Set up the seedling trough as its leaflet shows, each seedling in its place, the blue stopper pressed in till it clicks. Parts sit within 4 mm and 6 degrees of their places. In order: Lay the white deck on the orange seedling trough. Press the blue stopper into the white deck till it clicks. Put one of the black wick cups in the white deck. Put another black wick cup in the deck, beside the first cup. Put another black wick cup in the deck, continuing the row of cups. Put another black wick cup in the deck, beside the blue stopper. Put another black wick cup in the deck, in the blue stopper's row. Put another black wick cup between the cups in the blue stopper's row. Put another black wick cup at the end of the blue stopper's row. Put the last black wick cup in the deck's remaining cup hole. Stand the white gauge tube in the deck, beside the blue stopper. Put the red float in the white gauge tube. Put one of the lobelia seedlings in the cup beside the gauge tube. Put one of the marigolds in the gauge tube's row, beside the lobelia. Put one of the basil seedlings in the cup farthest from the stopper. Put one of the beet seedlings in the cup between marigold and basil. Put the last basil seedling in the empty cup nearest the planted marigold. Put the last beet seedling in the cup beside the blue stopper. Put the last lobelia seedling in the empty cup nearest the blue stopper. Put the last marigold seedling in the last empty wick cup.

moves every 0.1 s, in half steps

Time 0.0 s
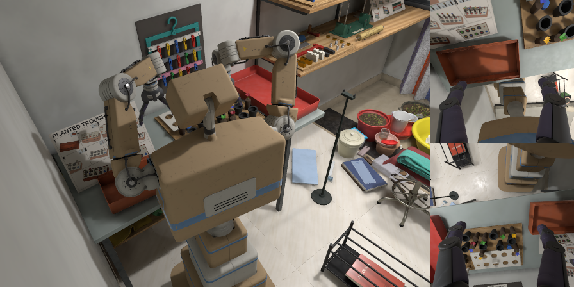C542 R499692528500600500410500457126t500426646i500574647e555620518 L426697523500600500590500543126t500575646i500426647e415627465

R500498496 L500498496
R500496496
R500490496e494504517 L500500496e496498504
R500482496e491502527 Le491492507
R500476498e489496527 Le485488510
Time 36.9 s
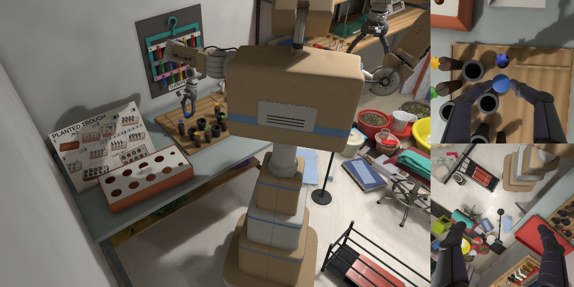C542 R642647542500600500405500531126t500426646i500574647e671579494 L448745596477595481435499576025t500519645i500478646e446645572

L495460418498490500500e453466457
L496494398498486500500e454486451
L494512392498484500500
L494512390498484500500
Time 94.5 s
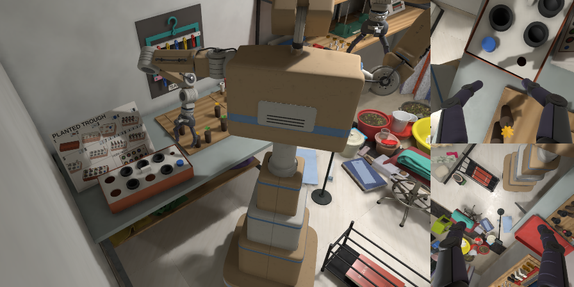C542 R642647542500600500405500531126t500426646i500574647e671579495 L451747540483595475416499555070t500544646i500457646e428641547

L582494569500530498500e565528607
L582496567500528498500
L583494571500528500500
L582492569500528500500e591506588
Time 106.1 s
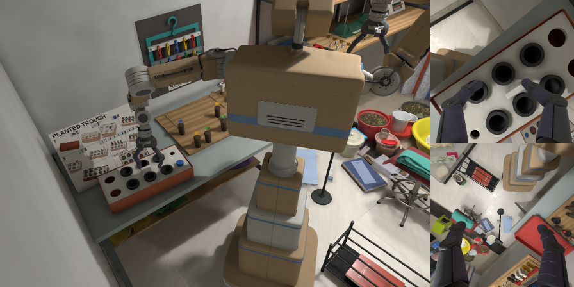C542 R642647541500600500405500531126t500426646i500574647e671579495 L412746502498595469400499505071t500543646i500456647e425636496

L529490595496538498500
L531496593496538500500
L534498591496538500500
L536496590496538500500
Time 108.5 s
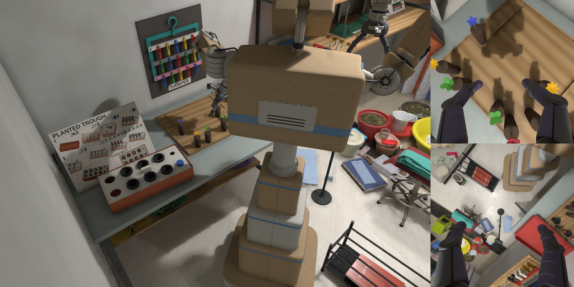C542 R642647542500600500405500531126t500426646i500574647e671579495 L482745601453588507516501599071t500544646i500456647e481645589

L587498540502540502500e582504509
L587496538502538504500
L588496534502538504500
L592498530504540502500
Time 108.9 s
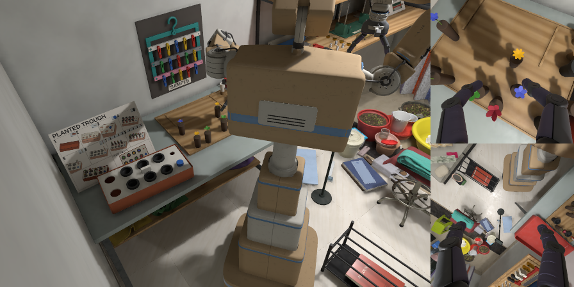C542 R643647542500600500405500531126t500426646i500574647e671579494 L503745611456587522546501589071t500544646i500456647e499646590

L592498528504538502500
L591498526504538502500
L591500524504540502500
L589504522504538502500
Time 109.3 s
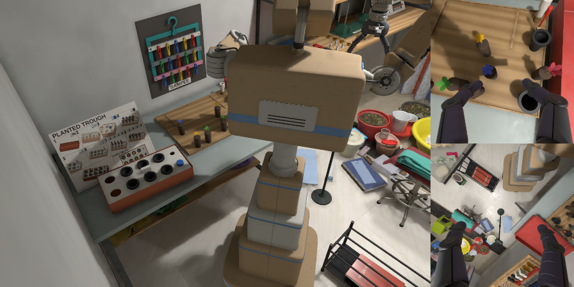C542 R643647542500600500405500531126t500426646i500574647e671579494 L523745618462586536569500572071t500544646i500456647e513647588

L582508517504534502500
L572514512502530502500
L553520508502524500500
L531522505502514500500e515530486
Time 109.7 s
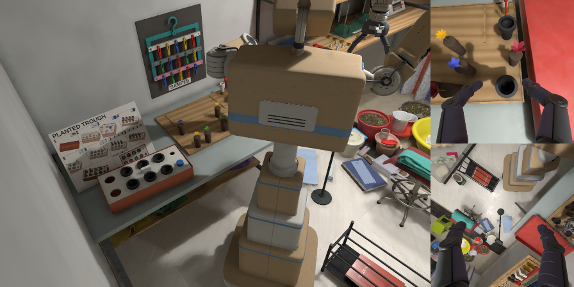C542 R643647541500600500405500531126t500426646i500574647e671579494 L539749621470584544583501556071t500544646i500456647e524651584

L512518501e499528492
L500512500
L496504498502502498500
hold
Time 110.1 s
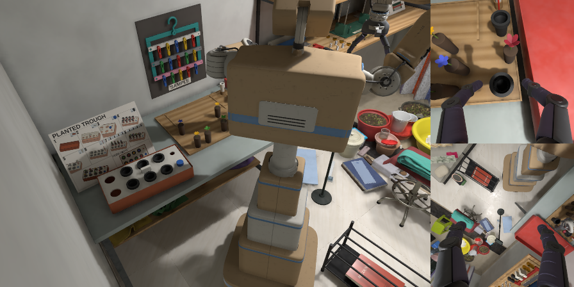C542 R643647542500600500405500531126t500426646i500574647e671579494 L541752622471584546585500553071t500544646i500456647e524655583

hold
hold
hold
hold
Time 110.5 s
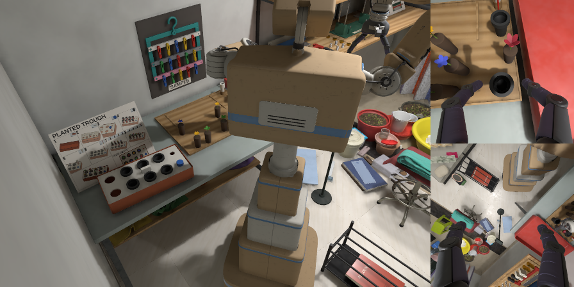C542 R643647541500600500405500531126t500426646i500574647e671579494 L541752622472584546585500553071t500544646i500456647e524655583

L494498499
hold
hold
L496512498500498502500
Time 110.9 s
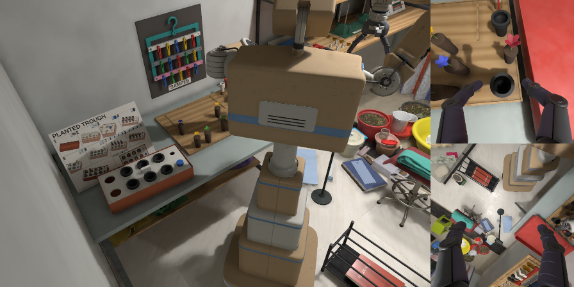C542 R643647541500600500405500531126t500426646i500574647e671579494 L540752622472584546585500553071t500544646i500456647e523655583

L494526499
L496534496e500540484
L496532496t500495500i500505500
L494526499
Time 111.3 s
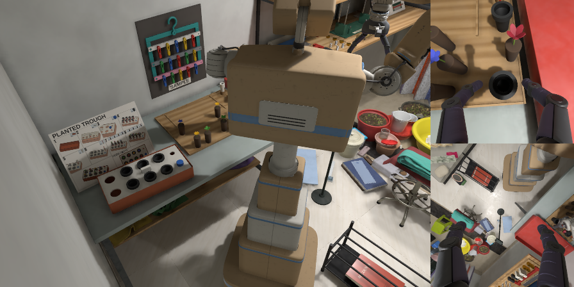C542 R643647542500600500405500531126t500426646i500574647e671579494 L540759622470584545584501554070t500543646i500457647e524662580

L498516498t500495500i500505500
Lt500495500i500505500
Lt500495500i500505500
L498498498t500495500i500505500
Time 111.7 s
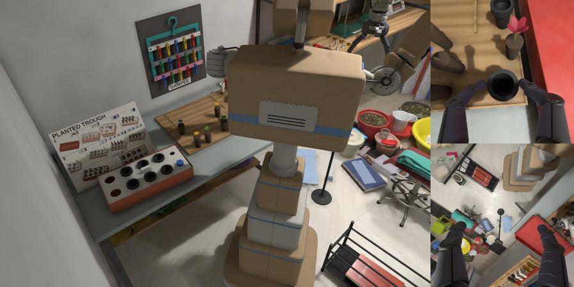C542 R643647541500600500405500531126t500426646i500574647e671579494 L540761622470584546584501554057t500537646i500463647e525663579

Lt500495500i500505500
L498496498t500500501i500501500
L498488498t500496499i500508498
L498474498t500490498i500516497
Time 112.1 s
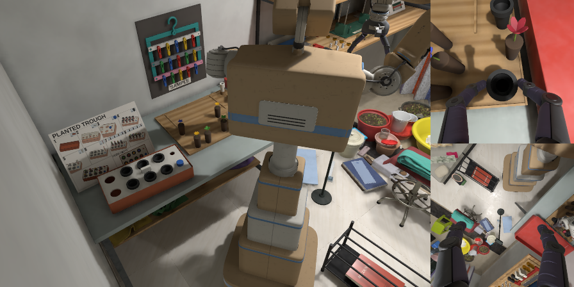C542 R643647541500600500405500531126t500426646i500574647e671579494 L540761622470584546584500554053t500535647i500465647e524663579

L496450498t500485496i500521495
L494426499
L477412497500496500500t500485497i500521495
L457408497500490500500e465434530
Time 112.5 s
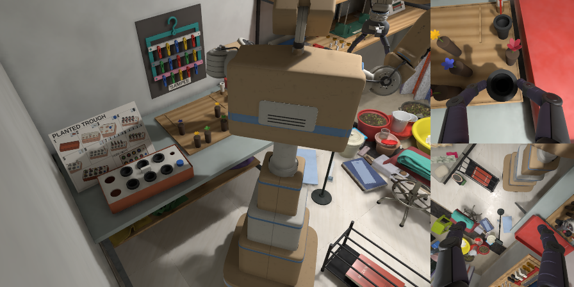C542 R643647542500600500405500531126t500426646i500574647e671579494 L538747622471584546584500554050t500533646i500466646e519653585

L429424494500482500500e461430527
L404450491500476502500e456436521
L390470488498474502500e442452519
L384482485498472500500
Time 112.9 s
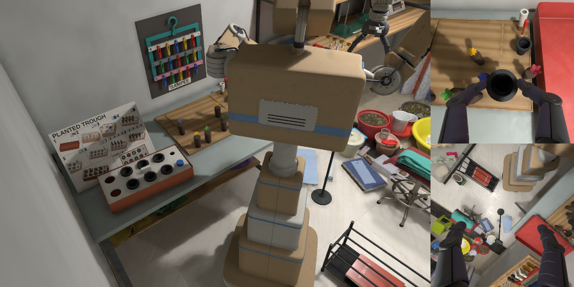C542 R643647541500600500405500531126t500426646i500574647e671579494 L520736620464584542575499566050t500533646i500466646e508640590

L387492483498472500500
L389496480498472502500
L387496477500472502500
L388496474500474502500
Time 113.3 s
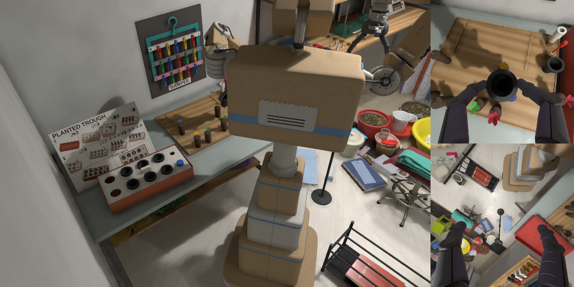C542 R643647542500600500405500531126t500426646i500574647e671579494 L499735617458584534563500578050t500533646i500466646e491638591

L390496470500474500500
L393496466500474500500
L393496462500472500500
L395496460498472502500e427492478
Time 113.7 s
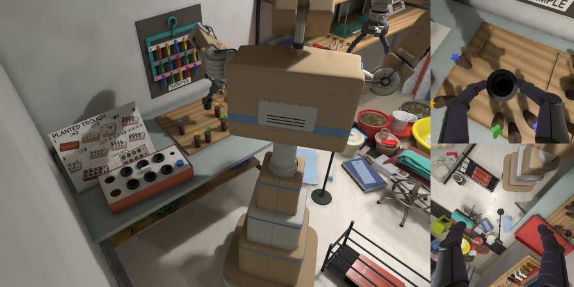C542 R642647542500600500405500531126t500426646i500574647e671579494 L473735609451584525544499590050t500533646i500466646e473637588

L396496455500474500500e426490470
Re494502503 L400496451500474500500e421500463
L404496449500474500500
L403496445500474502500
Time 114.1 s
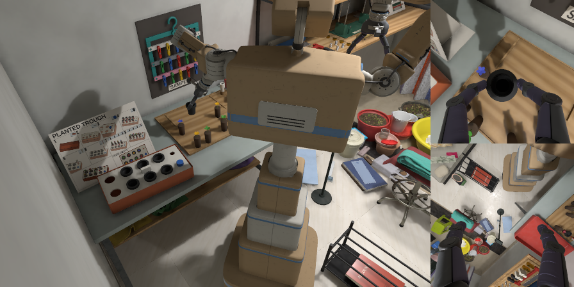C542 R642647542500600500405500531126t500426646i500574647e670579494 L452734599448584515526499596050t500533646i500466646e455636580

L404496438500474502500
L410496436500474502500
L414496431500474500500
L417496429500474500500e432516415
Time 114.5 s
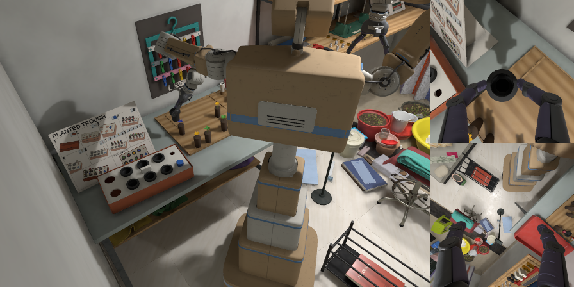C542 R642647542500600500405500531126t500426646i500574647e670579494 L434734588446584506510500600050t500533646i500466646e439637565

L419496425500474502500e438518412
L421496420500474502500
L426496418500474502500
L430494413500474500500e464496417
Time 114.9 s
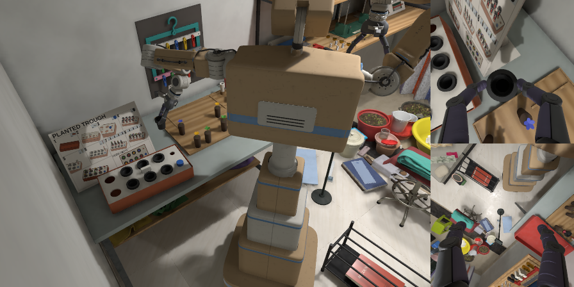C542 R642647542500600500405500531126t500426646i500574647e671579494 L415734569446584493488500599050t500533646i500466646e427640546

L432494411500474500500e473484425
L433494409500474502500e478478430
L439494406500474502500e486480431
L443494404500474500500
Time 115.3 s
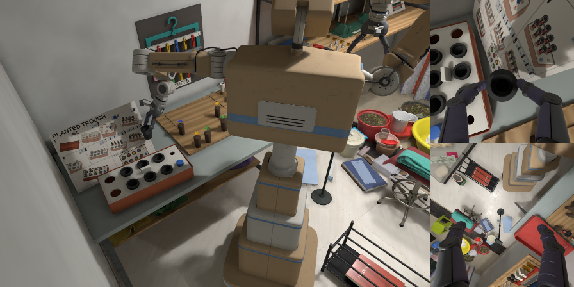C542 R642647542500600500405500531126t500426646i500574647e671579495 L401734550448584483469500595050t500533646i500466646e423636529

L447496401502474500500
L452496399502474500500
L456496396500474500500e501484436
L458496396500474500500e503490437
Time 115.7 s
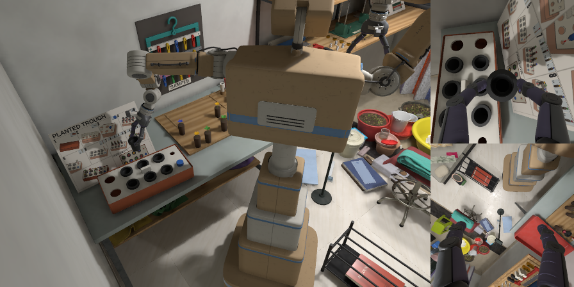C542 R642647542500600500405500531126t500426646i500574647e671579495 L390734528452584473451500587050t500533646i500466646e422631515

L462496396500474500500e506490443
L464494395500476500500e508490445
L466494393500476502500e510492447
L469496391500474502500e512502444
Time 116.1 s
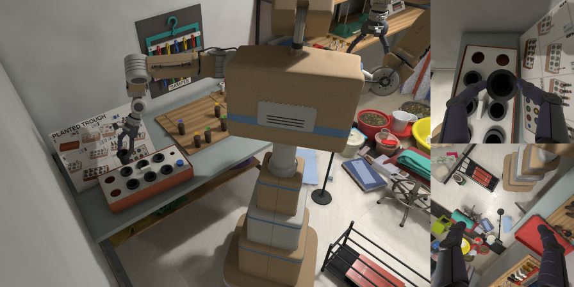C542 R642647542500600500405500531126t500426646i500574647e671579495 L382733506458583465436500576050t500533646i500466646e424630503

L473500390500474500500e512506450
L478506392502474500500e510510461
L481516402502476500500e509520469
L485524417500480500500e507532477
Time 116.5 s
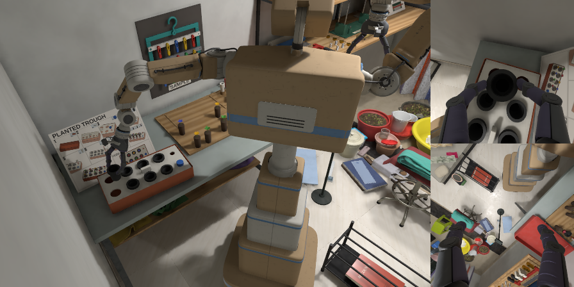C542 R642647541500600500405500531126t500426646i500574647e671579495 L377736484465584458422499563050t500533646i500466646e426632494

L491530443500488500500
L496532468500494500500e503538494
L499522488e503534494
L502512496500498502500e503526494
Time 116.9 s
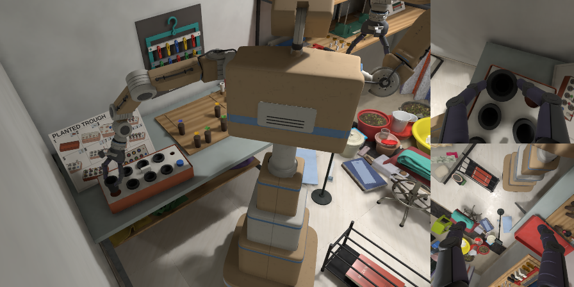C542 R642647541500600500405500531126t500426646i500574647e670579495 L375742475468584456418500558050t500533646i500466646e427640492

hold
hold
hold
hold
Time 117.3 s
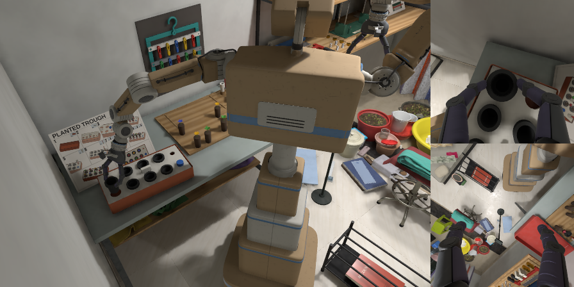C542 R642647541500600500405500531126t500426646i500574647e670579495 L375743475468584456418499557050t500533646i500466646e427641491

hold
L504496500
L506496499
hold
